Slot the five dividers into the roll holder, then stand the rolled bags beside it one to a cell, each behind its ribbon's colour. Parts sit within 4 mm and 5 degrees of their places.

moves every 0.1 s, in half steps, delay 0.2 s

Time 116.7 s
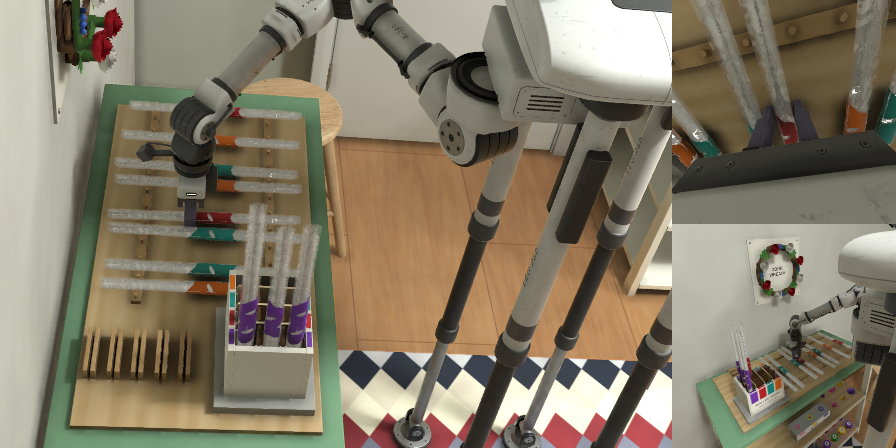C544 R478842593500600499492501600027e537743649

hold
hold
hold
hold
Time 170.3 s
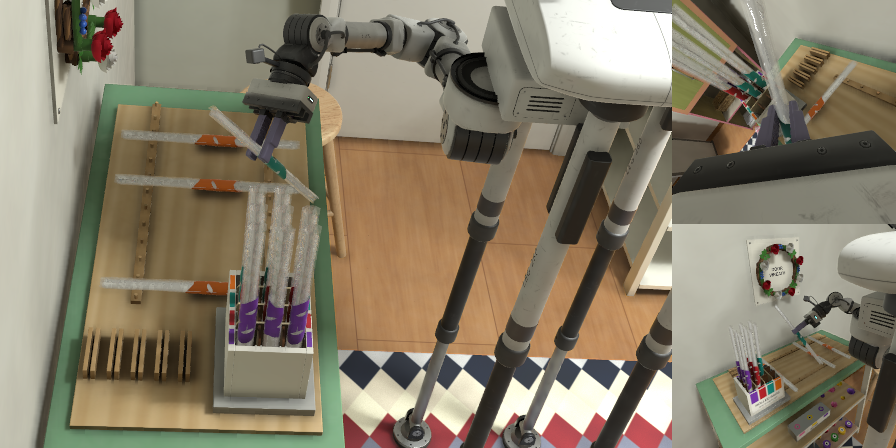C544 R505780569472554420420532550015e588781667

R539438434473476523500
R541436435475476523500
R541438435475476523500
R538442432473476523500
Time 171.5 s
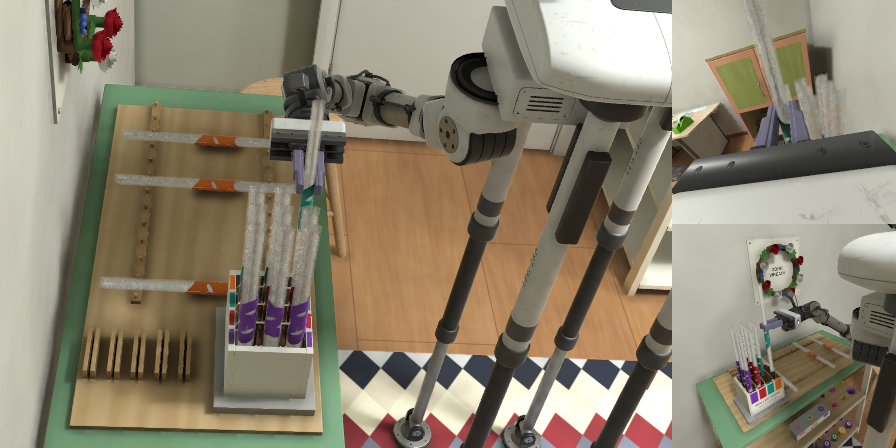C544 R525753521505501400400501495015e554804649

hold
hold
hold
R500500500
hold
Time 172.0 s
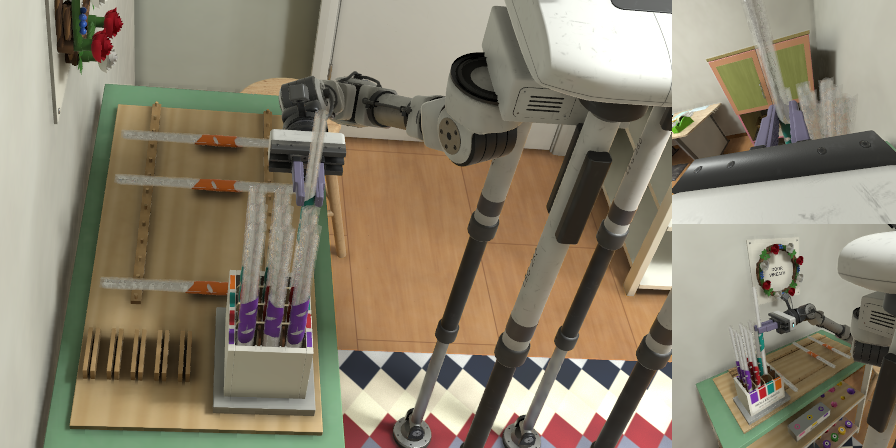C544 R525753517506500400400500494015e549804646

hold
R500508500
R500520500
R500544500
R500566500
R500586500
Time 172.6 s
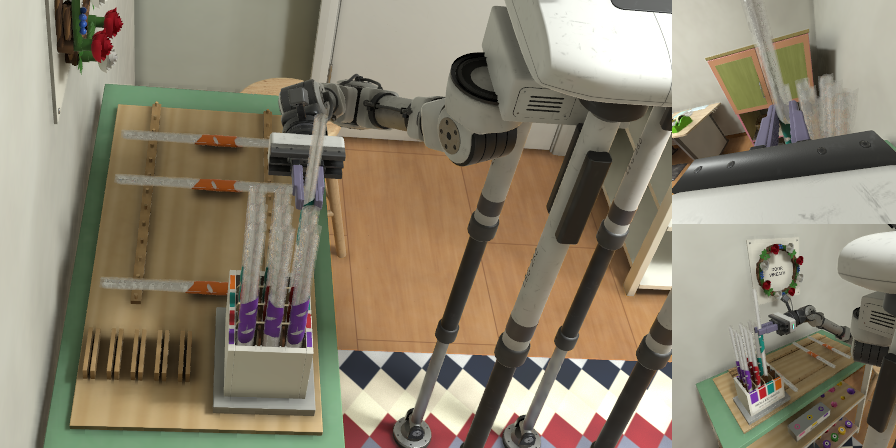C544 R525755517506500400400500494015e550805646

R500594500
R500598500500500500500
R500594500
R500578500
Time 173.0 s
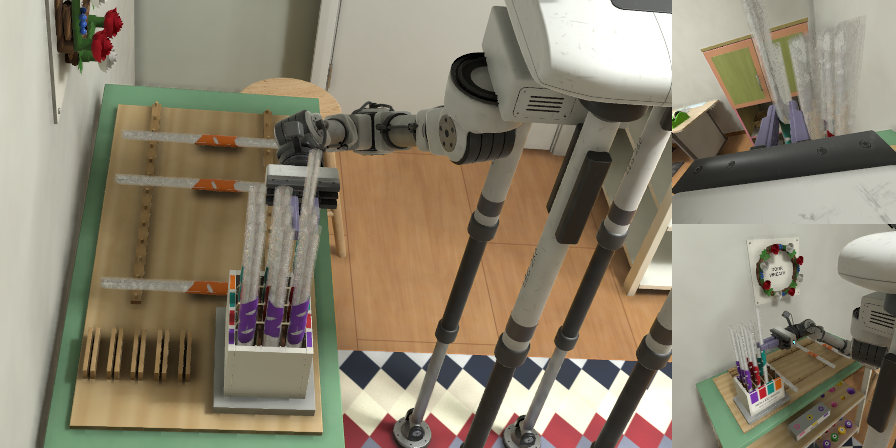C544 R525772517506499400400500494015e561817642

R500558500
R499534502
R499518502502500501511
hold
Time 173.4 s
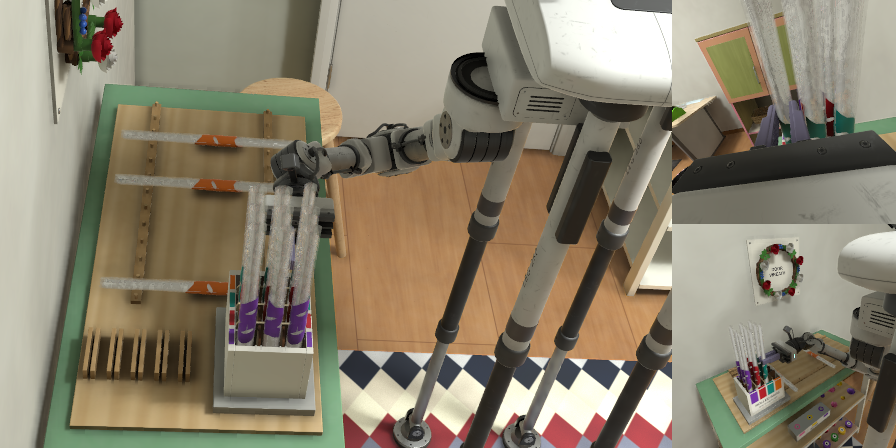C544 R525787517506499400400500494015e573826639

R500502500
hold
hold
hold
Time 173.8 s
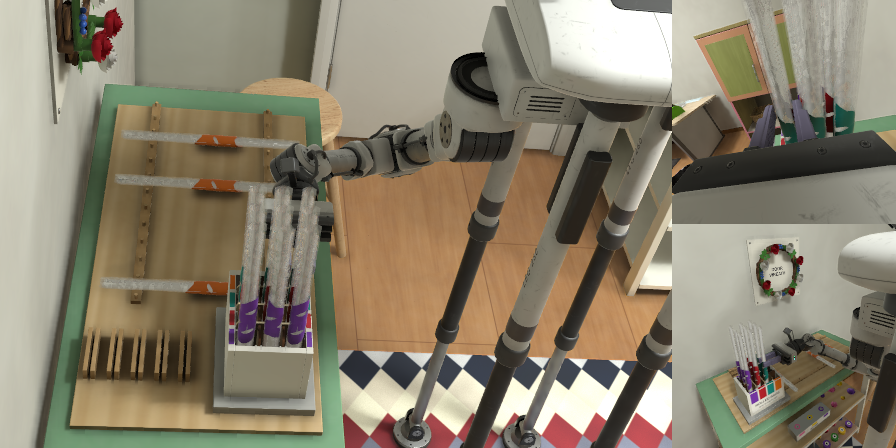C544 R525788518506499400400499494026e574827639

hold
hold
hold
R499500511
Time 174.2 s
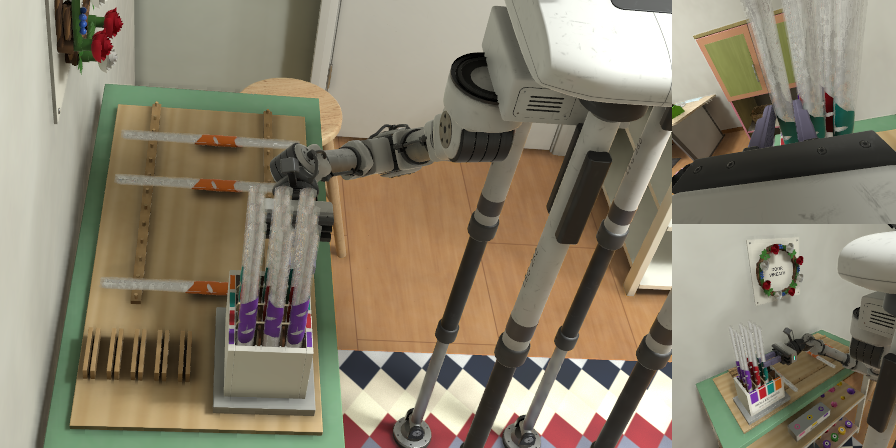C544 R525788518506500400400499494026e574827639

R498500526
R498500550
R496500567
R492502579502502496500
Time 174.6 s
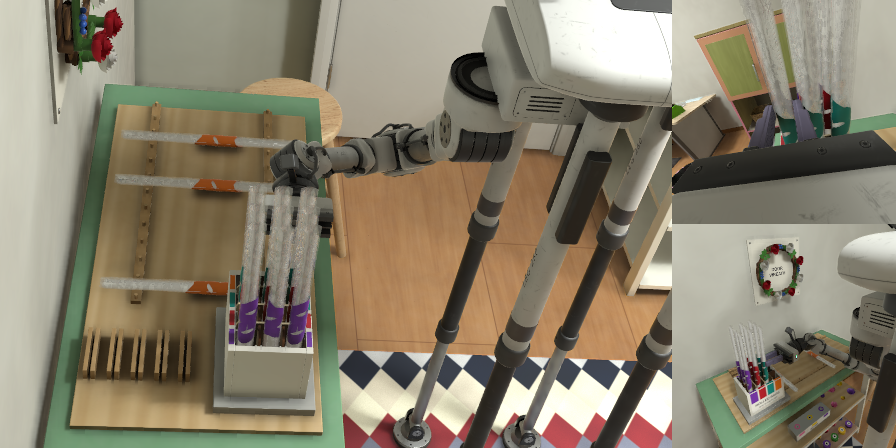C544 R524788521506500400400499494026e576826640

R488504579505506494500
R480510568512512488500
R472516553519516485500
R466520541523520480500
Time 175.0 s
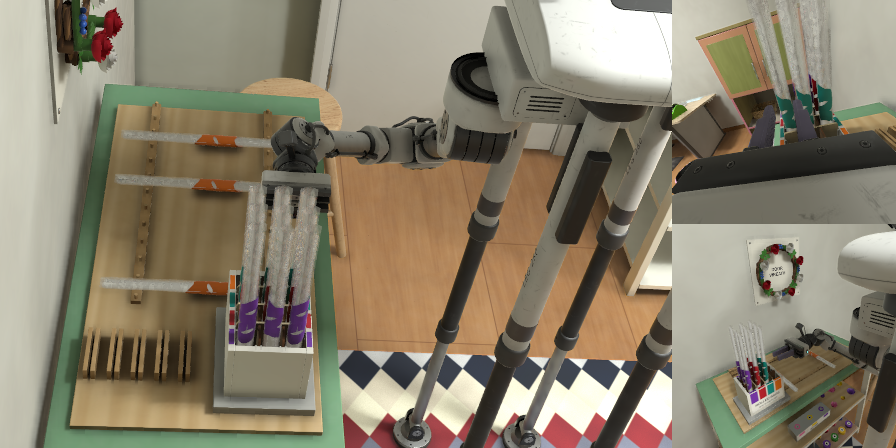C544 R523788536503502400400502497026e586824644

R464522538524524478500
R464520536525524477500
R464520536525524477500e497430543
R464522536527524477500e493426541
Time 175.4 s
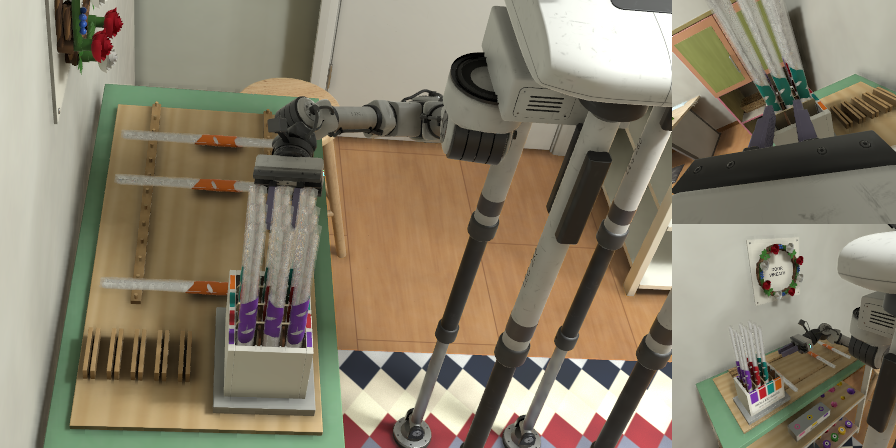C544 R516792545490518402402515513026e590814652

R464522538527526477500
R466522537527526477500
R466522537525526477500
R466522537527524477500
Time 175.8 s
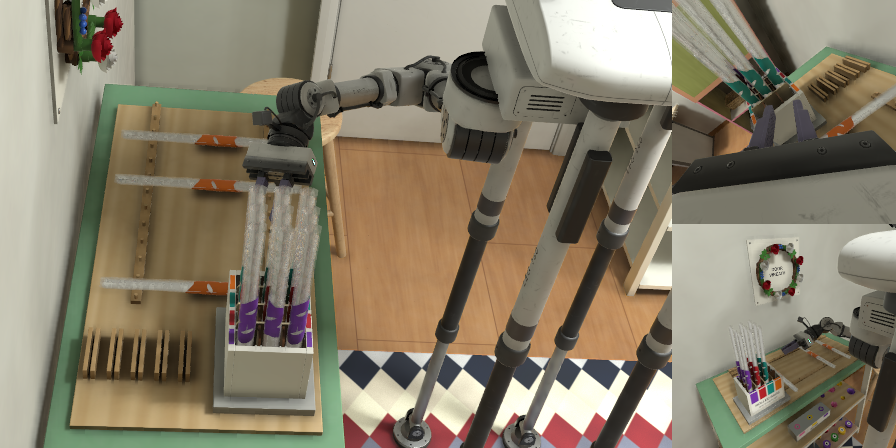C544 R509797552479538410409527533026e588799661

R465522539527524477500
R467522535527524477500
R468524529525526477508
R471528515525524477500
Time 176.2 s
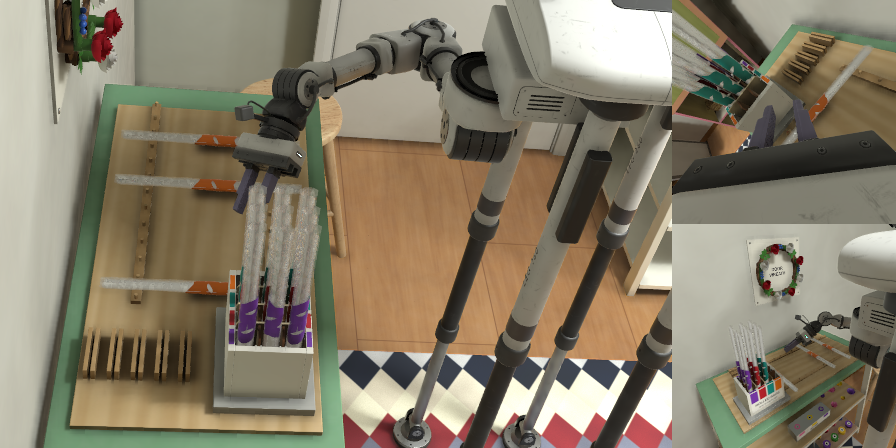C544 R503801558473555421419532550026e584781667

R470532501527524477500
R471534490527524477500
R472536484527526477500
R474538480525526477500
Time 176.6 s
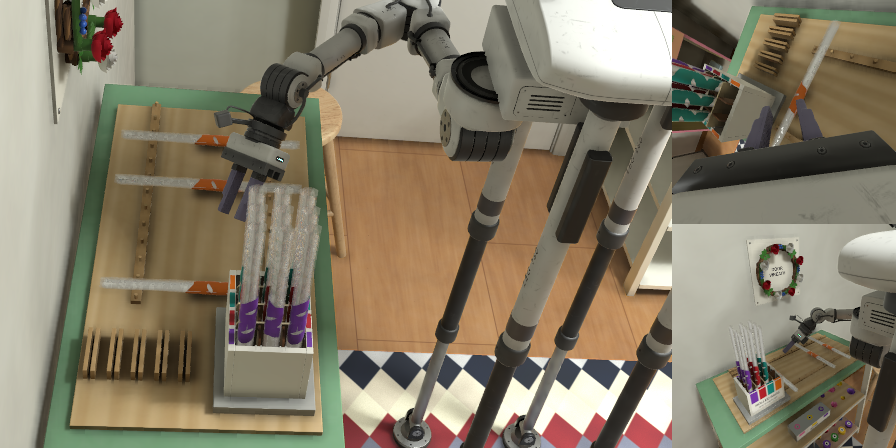C544 R496807561471574439437533570034e573764667

R474536480527526477500
R476536481527524477500
R476534481527524477500
R476536481525526477500
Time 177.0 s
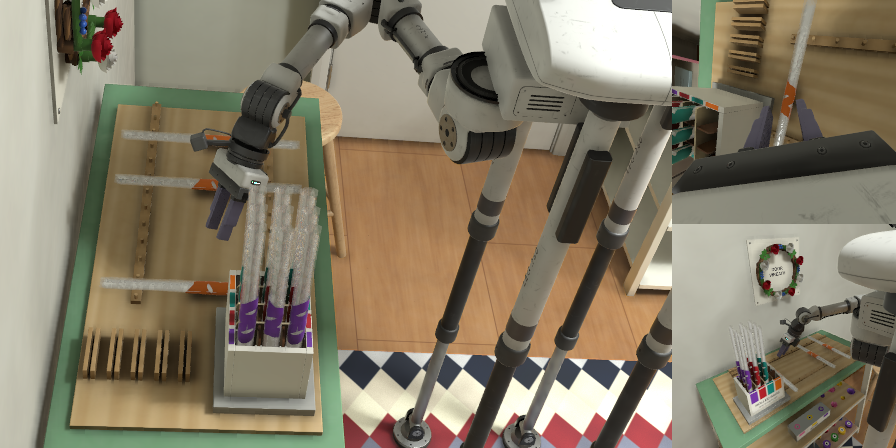C544 R491815558475588459455527585034e554751660

R477534480525526477500
R477534480527524477500
R478532480527524477500
R479532483524522478500
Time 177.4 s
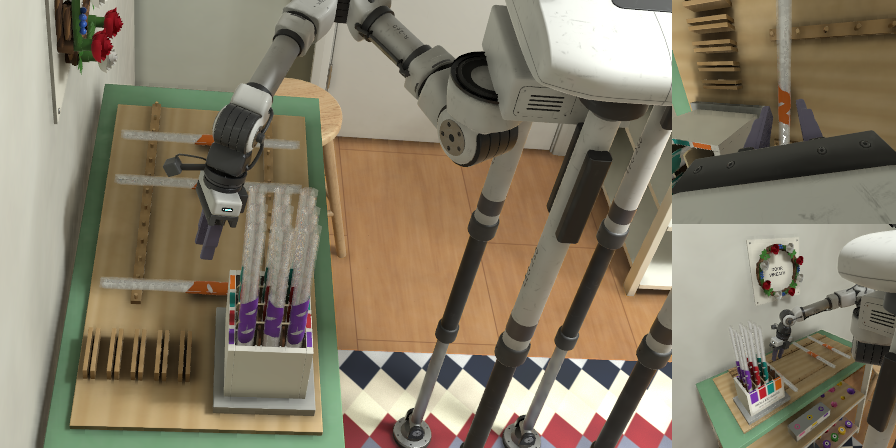C544 R486822554485596478475517595034e536745648

R481528484520520481500
R486520487516516486500
R493512492512510490500
R497506496
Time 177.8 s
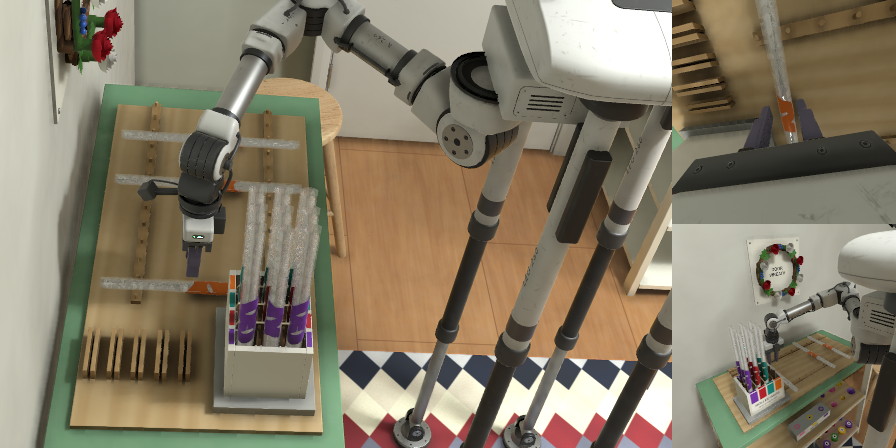C544 R482828550497600496491504599034e522744633

R498502499
R498500499500500500500
hold
R500500500
